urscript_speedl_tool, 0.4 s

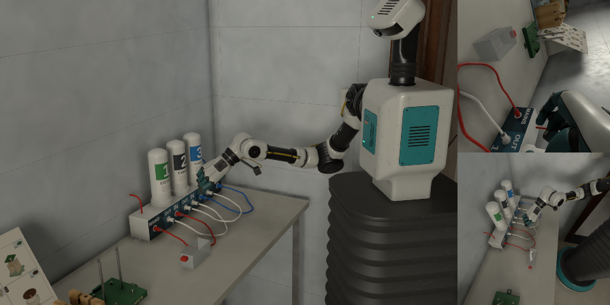R -115 665 1521, -56 76 32, -51 -1 -86, 22, tips 17 22 106, 17 73 108, 7 43 74, -10 40 66, -21 39 59. Base. Camera 1646, -1 33 95, 100 4 0

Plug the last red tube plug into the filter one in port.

speedl(in_tool([0.004, 0.002, -0.020, 0.00, 0.00, 0.00]), a=5)
rq_move(197)
set_thumb([0.000, 0.000, 0.000])
set_index([0.000, 0.000, 0.000])
set_middle([0.000, 0.000, 0.000])
set_ring([0.000, 0.000, 0.000])
set_little([0.000, 0.000, 0.000])
set_base([0.000, 0.000, 0.000])
